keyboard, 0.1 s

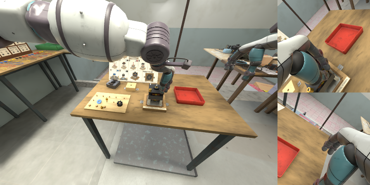R 489 199 426, 0 100 -1, 13 1 99, 90, tips 22 3 153, 34 113 155, 9 113 154. L 124 278 383, -2 100 0, -54 -1 -84, 0, tips 22 -49 153, 34 -68 155, 9 -69 154. Base. Head 4 38. Camera 418, 0 61 79, 100 0 0

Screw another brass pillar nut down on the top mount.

L> e7
